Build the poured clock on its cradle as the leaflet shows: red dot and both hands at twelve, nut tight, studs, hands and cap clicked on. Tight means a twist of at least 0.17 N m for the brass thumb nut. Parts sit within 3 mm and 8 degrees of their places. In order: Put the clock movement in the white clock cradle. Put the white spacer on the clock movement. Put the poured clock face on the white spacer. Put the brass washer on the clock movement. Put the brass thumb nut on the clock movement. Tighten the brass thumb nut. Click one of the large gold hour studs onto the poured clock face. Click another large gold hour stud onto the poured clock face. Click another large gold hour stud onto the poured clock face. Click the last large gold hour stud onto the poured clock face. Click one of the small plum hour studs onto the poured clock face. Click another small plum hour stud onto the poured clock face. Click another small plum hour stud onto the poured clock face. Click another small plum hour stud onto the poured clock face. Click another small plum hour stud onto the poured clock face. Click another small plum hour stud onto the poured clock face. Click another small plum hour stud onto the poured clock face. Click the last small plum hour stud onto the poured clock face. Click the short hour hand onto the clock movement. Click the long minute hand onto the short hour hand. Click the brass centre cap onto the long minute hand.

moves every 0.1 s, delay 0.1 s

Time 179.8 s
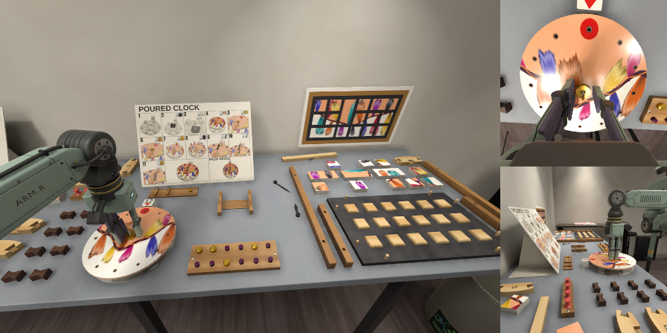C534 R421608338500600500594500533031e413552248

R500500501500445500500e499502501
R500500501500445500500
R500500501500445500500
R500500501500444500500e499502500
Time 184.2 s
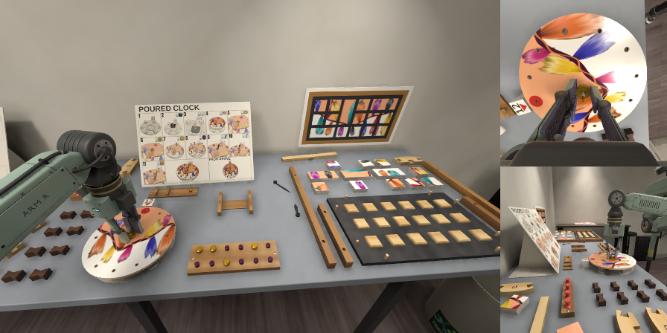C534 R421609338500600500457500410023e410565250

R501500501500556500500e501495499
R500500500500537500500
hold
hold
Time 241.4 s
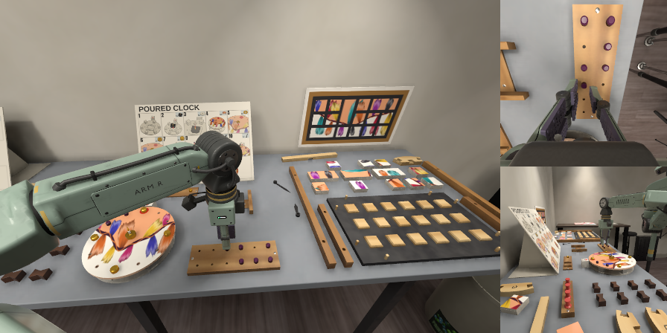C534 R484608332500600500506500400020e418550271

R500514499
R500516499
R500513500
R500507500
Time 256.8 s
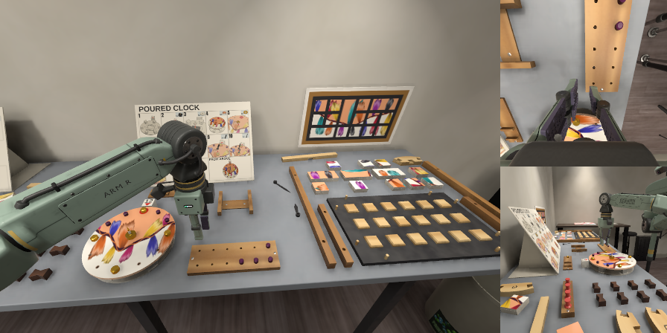C534 R470605335499600500504500400020e414558266

R547500476e508489515
R545501477e509489517
R534506483e507493514
R520511490
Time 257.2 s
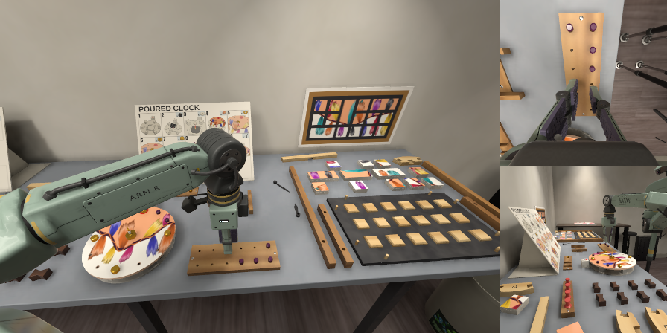C534 R490605325499600500504500400020e418552273

R509510496
R504505499
hold
hold
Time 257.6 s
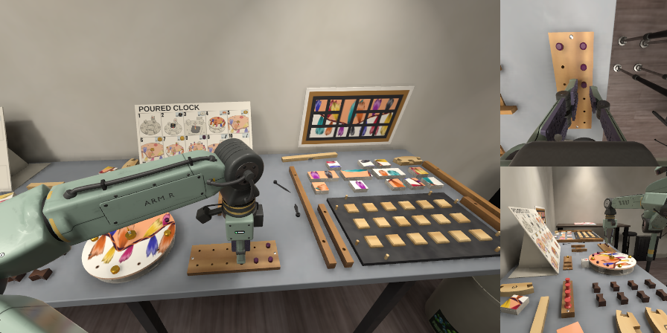C534 R494608323500600500504500400020e418553274

hold
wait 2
R500508499
R500515499
R500517499
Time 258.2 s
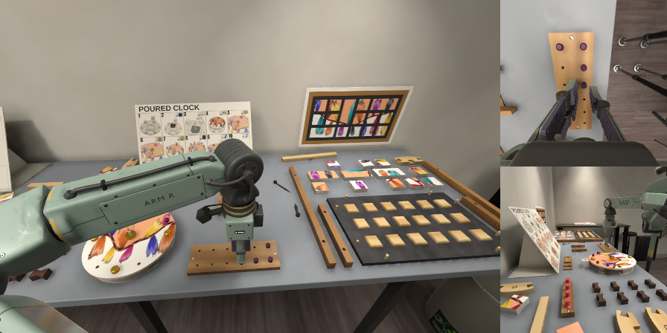C534 R494610323500600500504500400020e417554275

R500513500
R500508500
hold
hold
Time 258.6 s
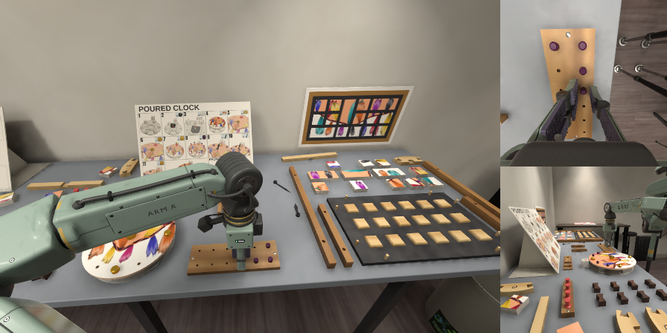C534 R494615323500600500504500400020e417556275

R500499499500500500480
hold
hold
hold
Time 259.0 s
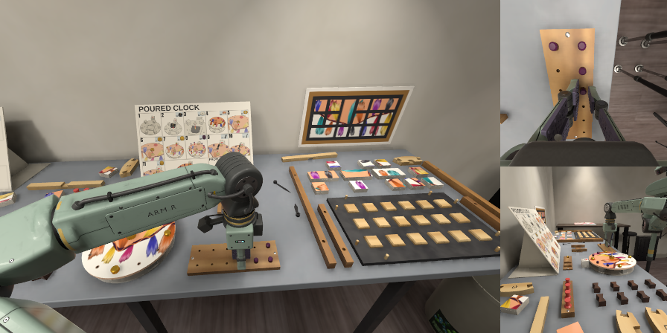C534 R494615323500600500504500400010e417556275

hold
hold
hold
hold
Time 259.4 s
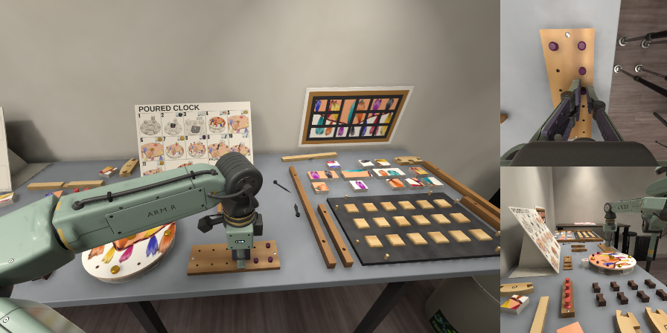C534 R494615323500600500504500400009e417556275

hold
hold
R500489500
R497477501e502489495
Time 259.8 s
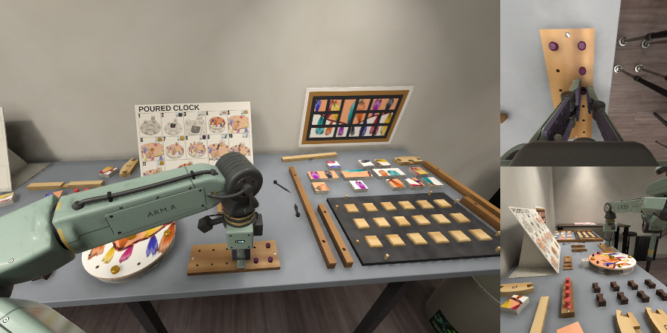C534 R494613322500600500504500400009e417555275

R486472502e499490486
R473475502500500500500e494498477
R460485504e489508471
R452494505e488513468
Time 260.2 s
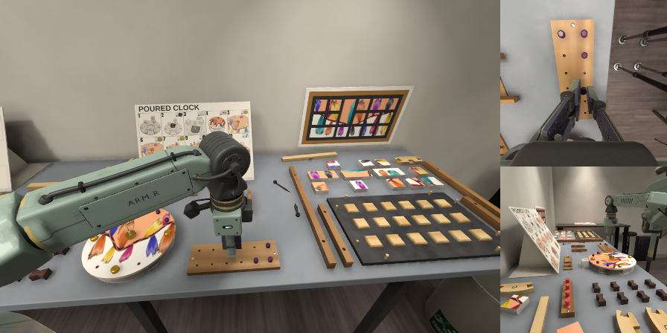C534 R484603324501600500504500400010e415554266

R450500504e489515469
R449501504e491515471
R449501505e496502471
R448501505e500492470
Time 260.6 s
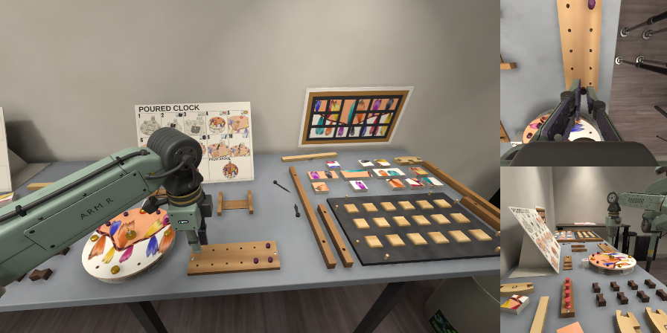C534 R463603326501600500504500400009e411560253

R450500504e500496475
R453501504e498505482
R466506503
R479510502
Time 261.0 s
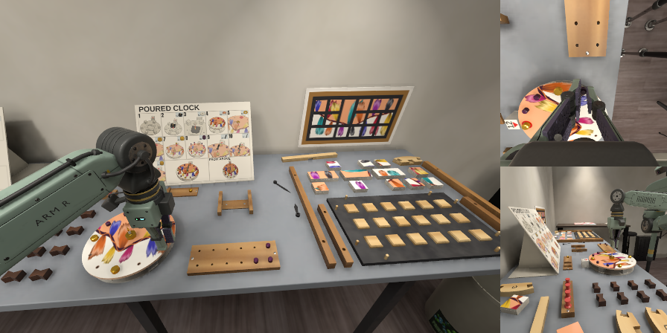C534 R444604327501600500504500400009e411560245

R492508501
R496504501
hold
hold
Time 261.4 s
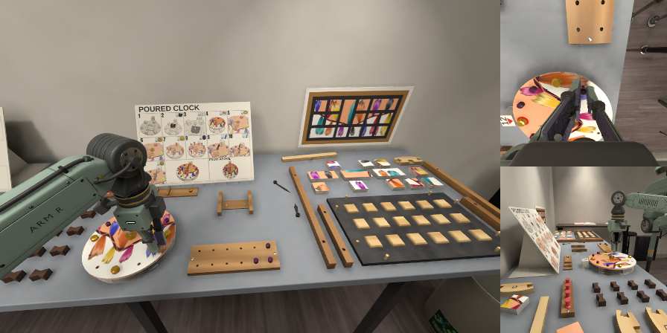C534 R441606328500600500504500400009e410562245

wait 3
R501504500
R501508501
R501509501
R501508500
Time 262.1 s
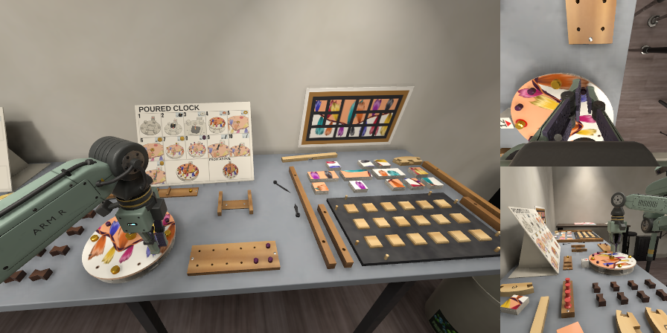C534 R442609328500600500504500400009e410563245

R500507500
R500510500
hold
hold
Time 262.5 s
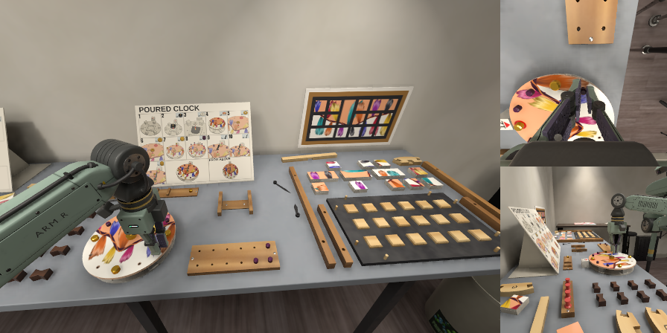C534 R442609328500600501504501400009e410564245

R500506500
R500503500
R500500500e501496499
R500498500
R500497500
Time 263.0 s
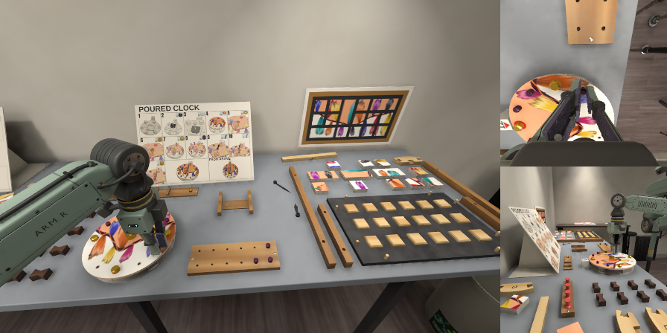C534 R442609328500600500504500400009e410563245

hold
hold
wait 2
R500501499500501500500
R500503498500502500511
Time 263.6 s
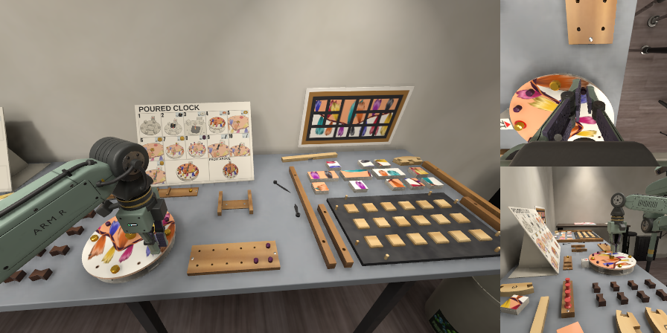C534 R442609328500600500504500400009e410563245

hold
R500501499500501500500
hold
hold
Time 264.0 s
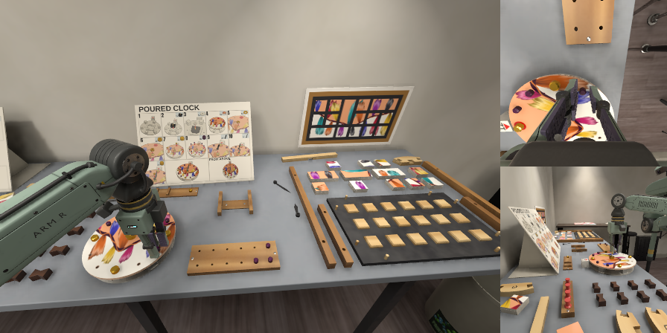C534 R442609327500600500502500400020e410563244

hold
R506491500
R515484499
R530487499e503487510
R544495498e504487516
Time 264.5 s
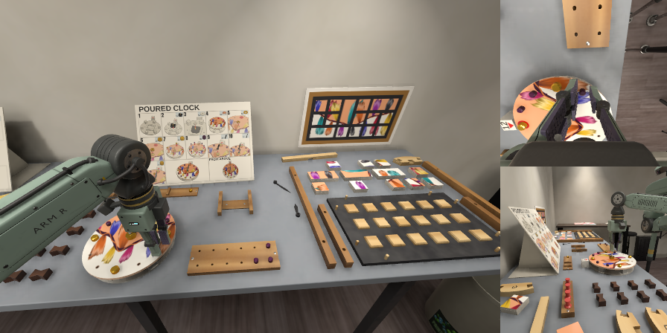C534 R446605327500600500502500400020e411560246

R552499498500499500500e504488521
R554500497e505487524
R554500497e507486528
R554500497e509486531
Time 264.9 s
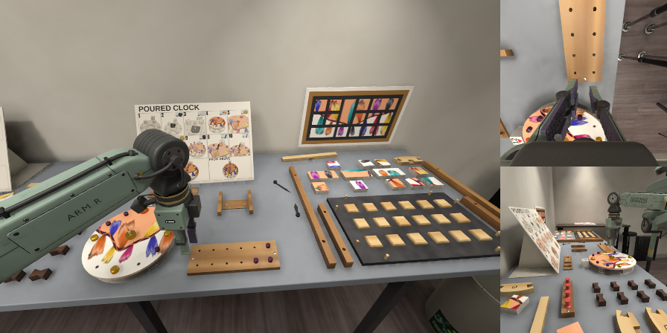C534 R467605326499600500503500400020e413554256

R554500497e511485533
R552500497500499499500e513487536
R553500497e513499545
R550501497e515502545
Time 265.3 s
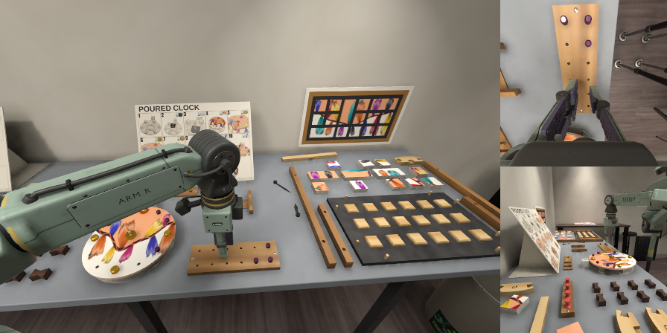C534 R489605325499600500504500400020e418550272

R537507498
R521511499
R510509499
R504505500
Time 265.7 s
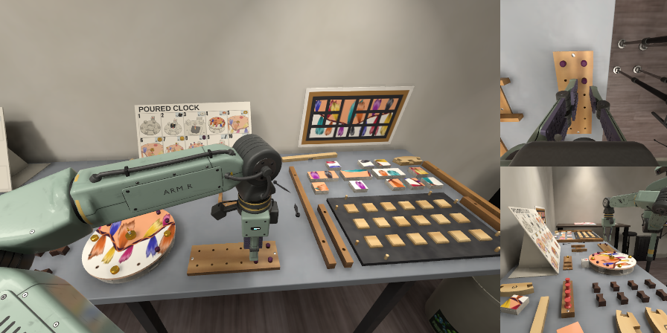C534 R502608324500600500504500400020e422550282

hold
hold
hold
hold
hold
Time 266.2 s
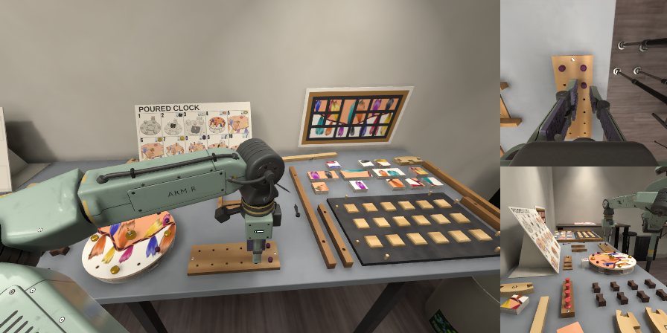C534 R503608324500600500504500400020e422550282

R499507500
R499514499
R500516499
R500513499
R500508500
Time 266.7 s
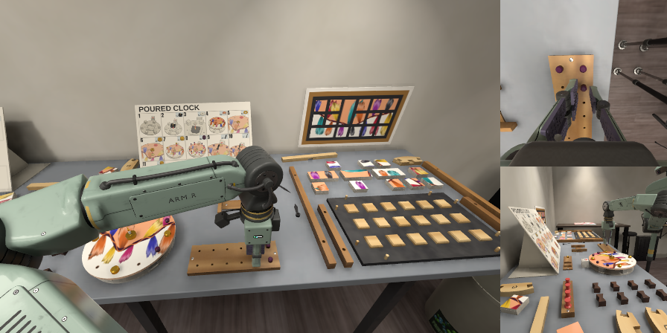C534 R503613323500600500504500400020e422553283

hold
R500500500
R500499500500500500480
R500500500
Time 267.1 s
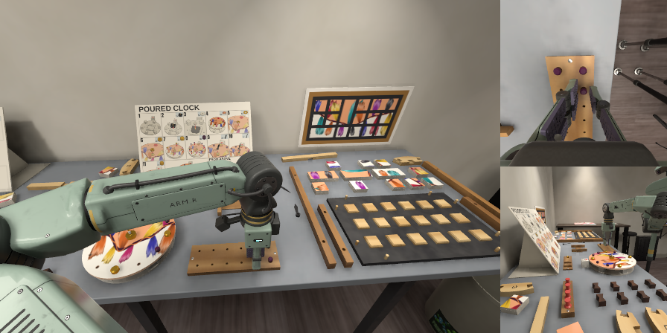C534 R503615323500600500504500400020e421553283

hold
hold
hold
hold
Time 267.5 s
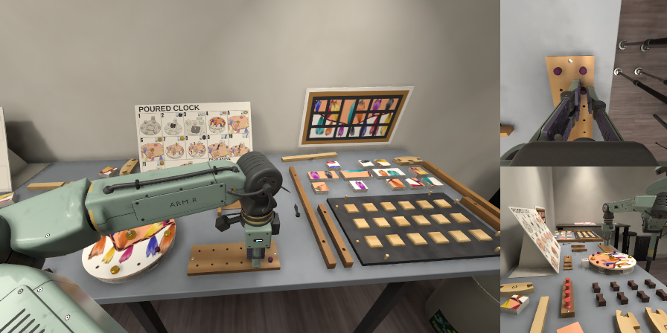C534 R503615323500600500504500400010e421553283

hold
hold
hold
hold
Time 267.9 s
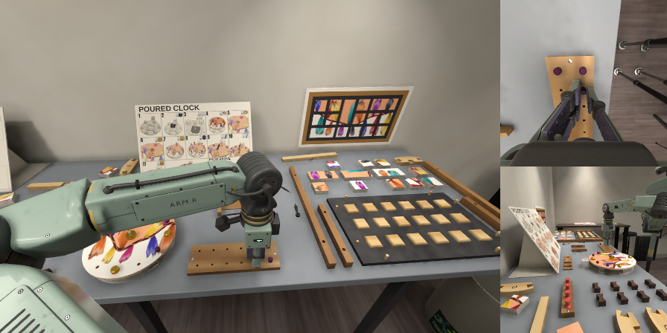C534 R503615323500600500504500400009e421553283

R500487500e503491497
R497475500
R483471499
R467477497
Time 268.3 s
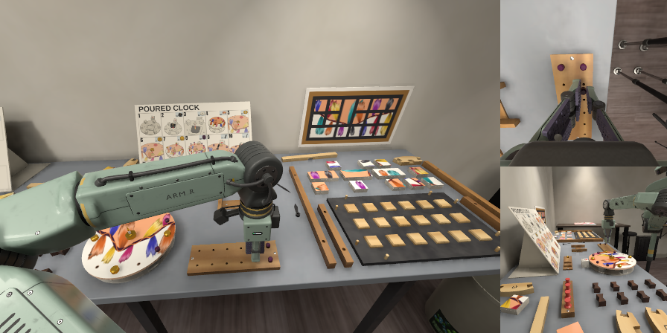C534 R500607323500600500504500400009e421551280

R454487497e481511460
R447496496e481515455
R444500496e484517455
R446500495e487518458
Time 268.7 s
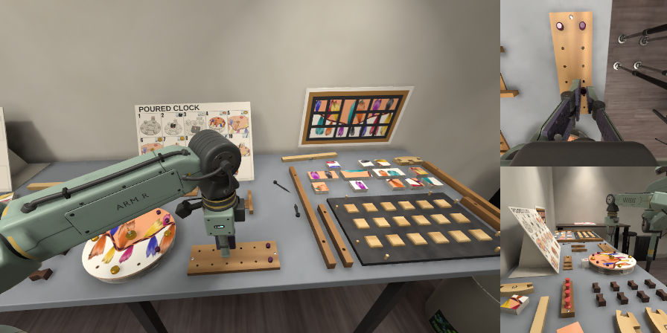C534 R480603322501600500504500400009e413557262

R445500496e492507455
R446501496e498497457
R445500496e499501462
R446500496e499506468
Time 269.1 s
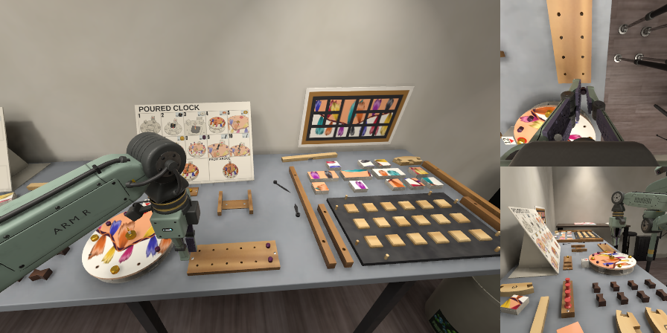C534 R457603320501600500504500400009e411559244

R446500496e503496469
R448501496e504494473
R462506497e502500483
R477511498
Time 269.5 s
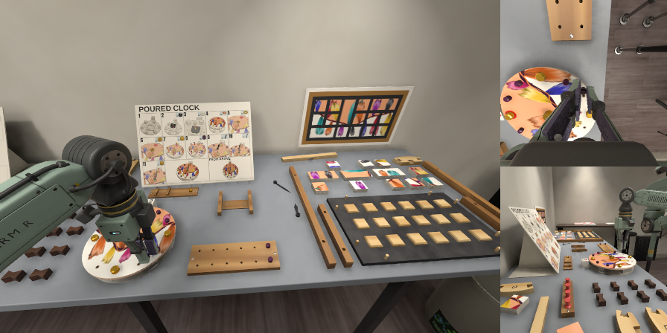C534 R437604319501600500504500400009e411560234

R490509500
R496504500
hold
hold
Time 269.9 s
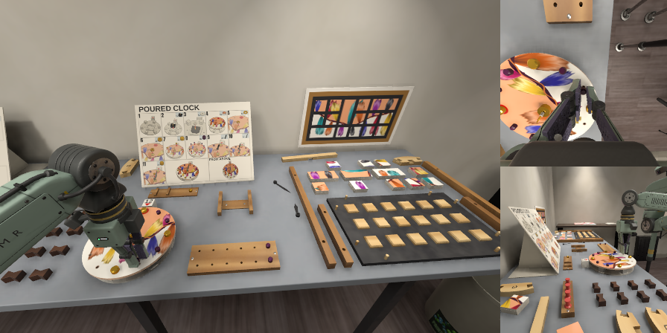C534 R434607319500600500504500400009e411561232

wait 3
R501503500
R502507500
R501509500
R500508500
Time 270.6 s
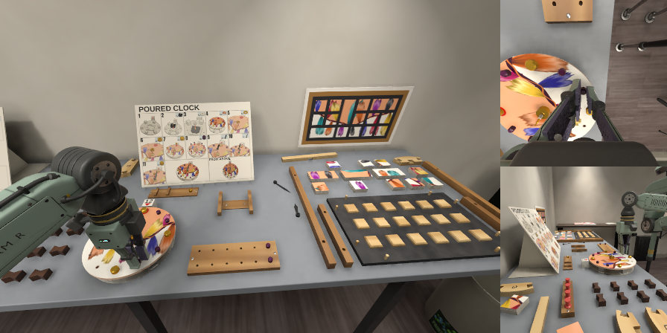C534 R434609319500600500504500400009e411562233

R500507500
R500509500
R500509500
hold
R500506500
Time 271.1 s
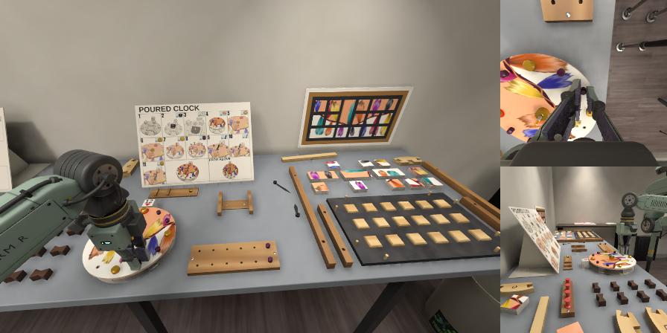C534 R434609319500600500504500400009e411563233

R500503500
R500500500
R500497500
hold
hold
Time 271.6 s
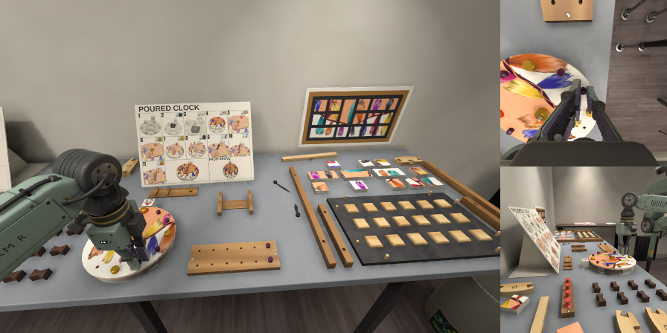C534 R434609319500600500504500400009e411562233

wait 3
R501500500
R501502500500500500511
hold
hold
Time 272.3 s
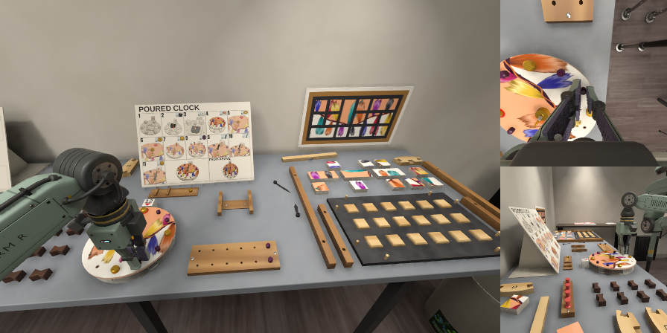C534 R434609319500600500504500400009e411563233

hold
hold
hold
R507492501e502491502
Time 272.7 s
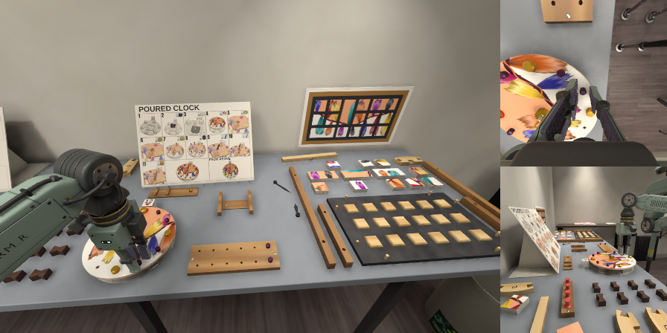C534 R434609319500600500504500400020e411563233

R517485501
R535487503
R548495504500499500500e501488520
R555500505e502485525
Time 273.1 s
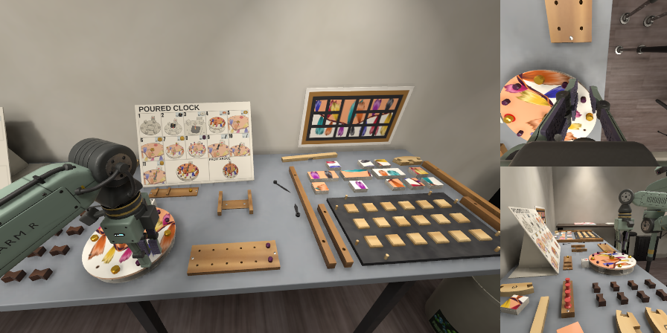C534 R447604320500600500504500400020e412557238

R556500504e503484527
R557500504e505484533
R556500504e507484536
R557500505500499499500e506493544
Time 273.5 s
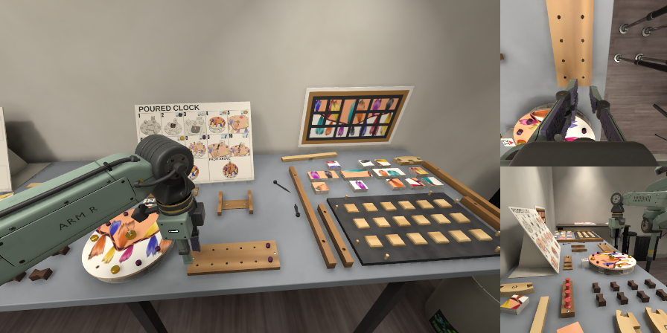C534 R470605321499600500505500400020e414550251

R557500505e507500551
R557501505e511499553
R556501505e515502556
R557500504e521502558
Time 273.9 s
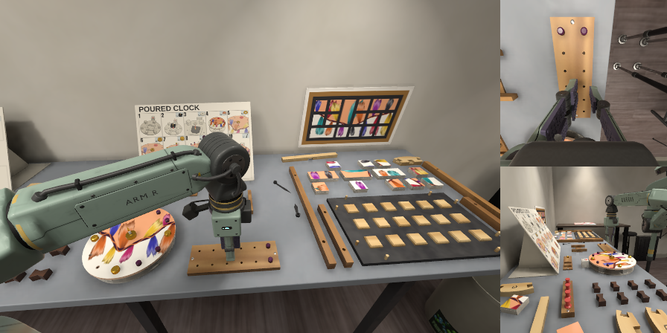C534 R494605323500600500506500400020e419549273

R553501504e523508557
R540506503500499500500e519509544
R524512502
R511510501
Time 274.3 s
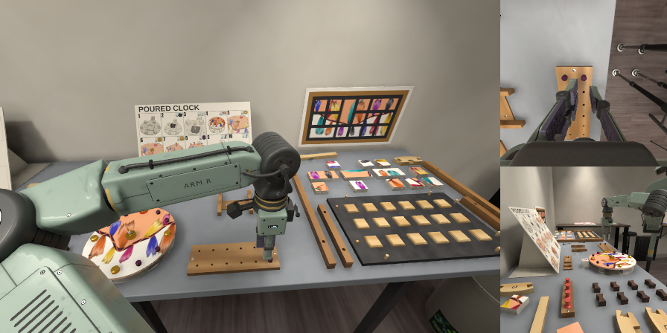C534 R510607324499600500507500400020e427552292

R505504500
hold
R500500500
hold
hold
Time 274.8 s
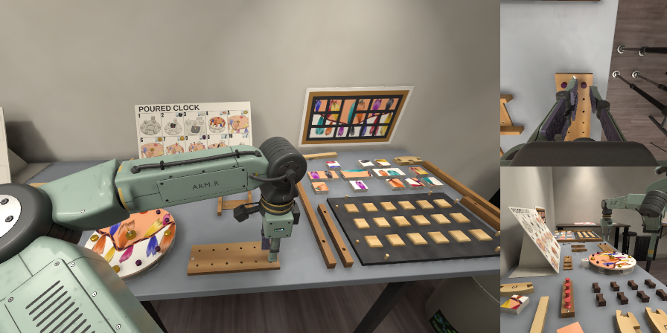C534 R512608324500600500507500400020e428552293

hold
R499507500
R499514499
R499517499
R500514499
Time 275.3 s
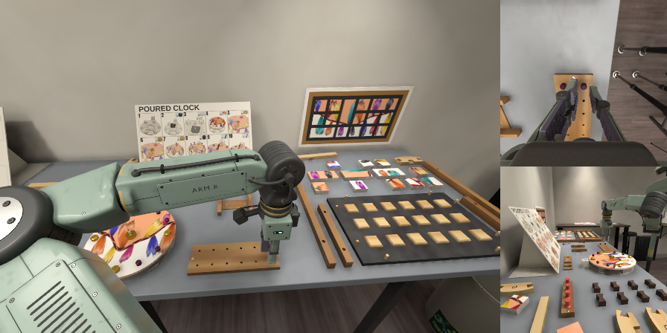C534 R512611324500600500507500400020e427553293

R500507500
R500503500
hold
R500500500500500500480
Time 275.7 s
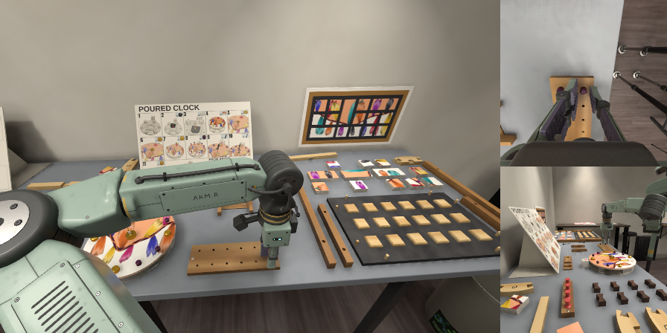C534 R511615324500600500507500400020e427555293

hold
hold
hold
hold
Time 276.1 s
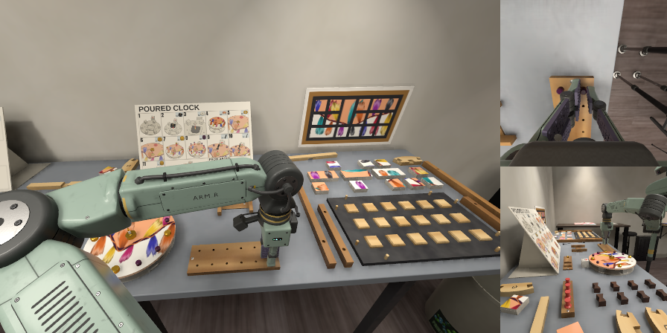C534 R512615324500600500507500400010e427555293

hold
hold
hold
hold
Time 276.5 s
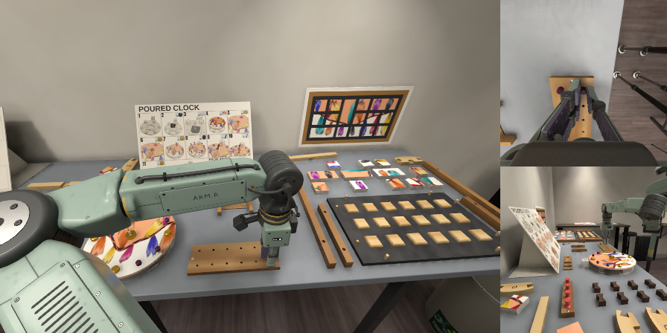C534 R511615324500600500507500400010e427555293

hold
R500487500e501492497
R497475500e500488493
R484471499e491493482
R469477497e481502470
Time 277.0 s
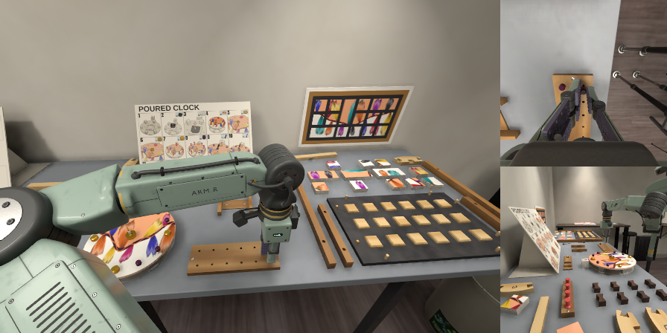C534 R510608324500600500507500400010e426552290

R455486496e475510460
R449495496500500500500e475517457
R447500496e476521455
R446501496e483509451
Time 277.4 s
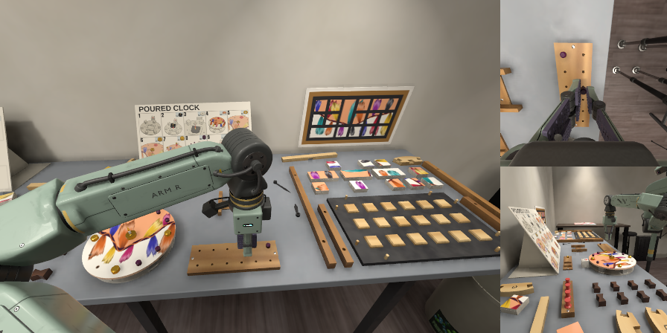C534 R492603322501600500507500400009e415559272

R447501497e488499449
R446500496e491502452
R446500496e494502454
R446500496e498497456
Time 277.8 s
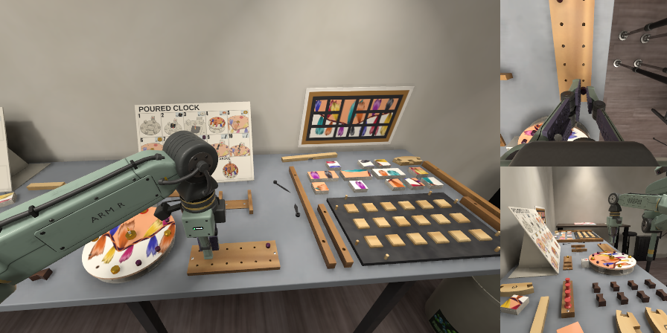C534 R470603321501600500507500400009e411560252

R446500496e500499463
R447500496e502497467
R446501496e504493468
R445500496e504496475
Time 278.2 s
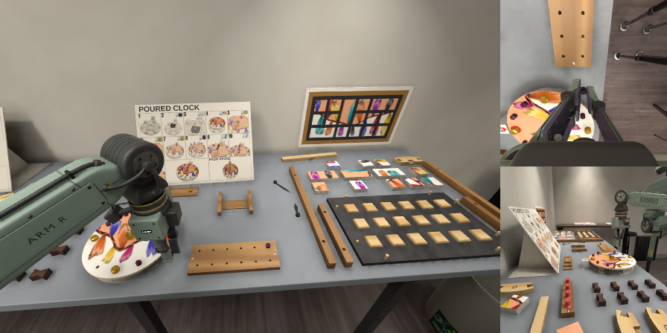C534 R447603319501600500507500400009e411559237

R447500496e501506481
R446500496e500509486
R448500496e503497487
R450501497e505489489
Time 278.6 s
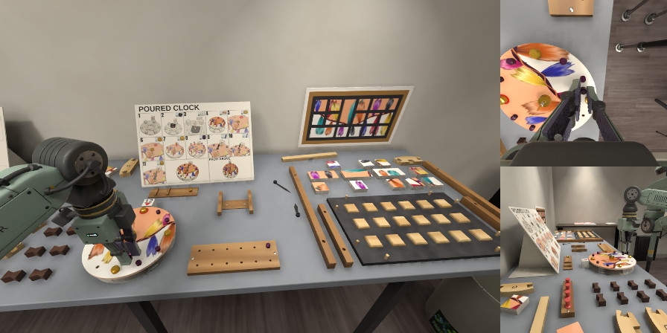C534 R425603318501600500507500400009e412560230

R462505498e503493493
R477510499e500502497
R490509500
R496504500
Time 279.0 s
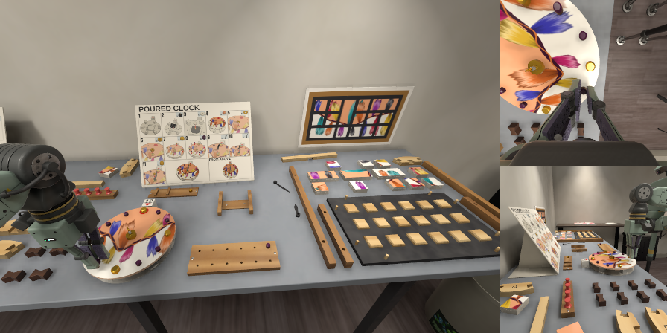C534 R411606317500600500507500400010e412560228

hold
R500500500
hold
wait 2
R501504500
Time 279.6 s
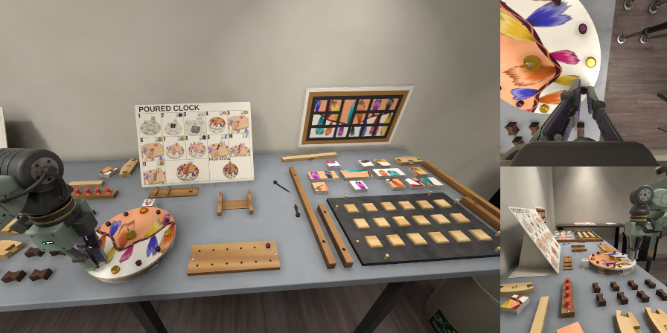C534 R411607317500600500507500400010e412560228

R501508500
R500509500
R500508500
R500507500
